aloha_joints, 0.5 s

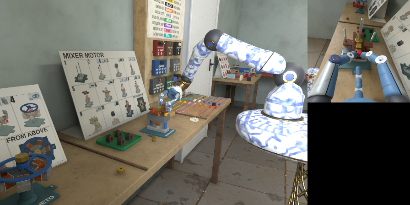R joints -4 61 -32 88 86 95 -37, 578 72 123, 8 90 -44, 91 -24 -33, 30, tips 0 -13 147, 9 8 147, -37 21 147. Torso joints 554. Base. Camera 94 1051 412, 47 -85 -25, -87 -49 3
[-0.073, 1.068, -0.557, 1.533, 1.495, 1.658, -0.647, 0.21, 0.000, -0.013, 0.147, 0.009, 0.008, 0.147, -0.037, 0.021, 0.147, 0.554, 0.000, 0.000, 0.000]

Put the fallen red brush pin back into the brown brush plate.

[-0.072, 1.071, -0.555, 1.531, 1.496, 1.656, -0.649, 0.24, 0.000, -0.016, 0.146, 0.012, 0.009, 0.147, -0.037, 0.022, 0.147, 0.554, 0.000, 0.000, 0.000]
